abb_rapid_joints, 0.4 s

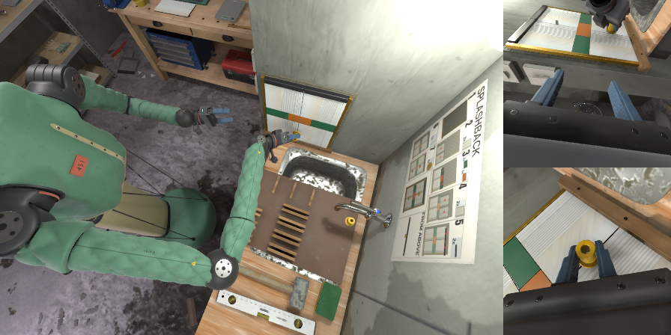R joints 66 21 -92 92 3 -56 18, 902 121 116, 85 27 -45, -52 29 -81, 25. L joints -14 33 -15 137 -30 -34 138, 613 240 197, 99 -12 0, 1 8 -100, 70. Torso joints 866. Base. Camera 735 -379 1053, -5 38 -93, 99 -12 -10
T_ROB_R: MoveAbsJ [66.4,20.6,-91.8,92.1,3.4,-55.7,17.9], vmax, fine, tool0;
T_ROB_R: g_MoveTo 25.2;
T_ROB_L: MoveAbsJ [-13.6,32.8,-15.2,136.6,-30.0,-34.2,138.4], vmax, fine, tool0;
T_ROB_L: g_MoveTo 69.5;
Set_torso [866.0];
Set_base [0.0,0.0,0.0];

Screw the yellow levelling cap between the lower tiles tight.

T_ROB_R: MoveAbsJ [66.7,20.7,-92.2,92.1,3.2,-55.6,18.4], vmax, fine, tool0;
T_ROB_R: g_MoveTo 40.2;
T_ROB_L: MoveAbsJ [-13.7,32.8,-15.2,136.6,-30.1,-34.1,138.4], vmax, fine, tool0;
